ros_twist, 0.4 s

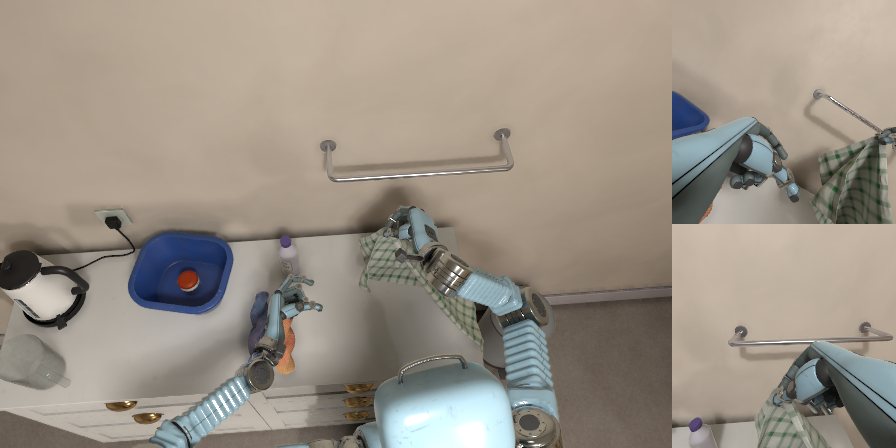R 538 8 1223, 16 61 -77, 97 -26 0, 0, tips 18 79 126, 18 96 126, 7 71 70, -10 65 58, -22 62 51. L 440 204 1097, 24 -92 -33, -97 -25 0, 26, tips 16 -54 128, 16 -123 128, 7 -69 81, -9 -63 72, -21 -61 63. Camera -44 156 2232, 52 -2 -86, -7 -100 -2

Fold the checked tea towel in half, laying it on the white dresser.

right_twist: {linear: {x: 0.000, y: 0.000, z: 0.000}, angular: {x: 0.00, y: 0.00, z: 0.00}}
right_gripper: {position: 0.000}
right_thumb: {thumb_x: 0.000, thumb_y: 0.000, thumb_z: 0.000}
right_index: {index_x: 0.000, index_y: 0.000, index_z: 0.000}
right_middle: {middle_x: 0.000, middle_y: 0.000, middle_z: 0.000}
right_ring: {ring_x: 0.000, ring_y: 0.000, ring_z: 0.000}
right_little: {little_x: 0.000, little_y: 0.000, little_z: 0.000}
left_twist: {linear: {x: 0.018, y: -0.007, z: -0.001}, angular: {x: 0.00, y: 0.00, z: -0.11}}
left_gripper: {position: 0.023}
left_thumb: {thumb_x: 0.001, thumb_y: -0.004, thumb_z: 0.000}
left_index: {index_x: 0.000, index_y: 0.008, index_z: 0.000}
left_middle: {middle_x: 0.000, middle_y: 0.001, middle_z: -0.005}
left_ring: {ring_x: 0.001, ring_y: 0.001, ring_z: -0.005}
left_little: {little_x: 0.001, little_y: 0.000, little_z: -0.003}
